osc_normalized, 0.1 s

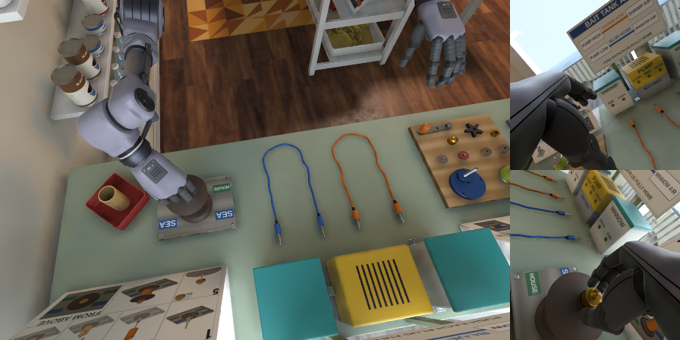R 518 -329 149, 0 -1 -100, 76 65 -1, 30, tips 15 24 124, 22 69 125, 5 69 125, -11 40 66, -27 38 60. L 395 265 267, 38 -10 -92, -92 -2 -38, 96, tips 15 12 123, 26 -105 124, 5 -106 125, -16 -106 122, -40 -102 103. Base. Camera 779 -176 740, -42 5 -91, 19 98 -4

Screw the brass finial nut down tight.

[-0.001, -0.002, 0.005, -0.004, -0.005, 0.330, 0.38, 0.000, 0.000, 0.000, 0.000, 0.000, 0.000, 0.000, 0.000, 0.000, 0.000, 0.000, 0.000, 0.000, 0.000, 0.000, 0.000, 0.000, 0.000, 0.000, 0.000, 0.000, -1.00, 0.000, 0.000, 0.000, 0.000, 0.000, 0.000, 0.000, 0.000, 0.000, 0.000, 0.000, 0.000, 0.000, 0.000, 0.000, 0.000, 0.000, 0.000]
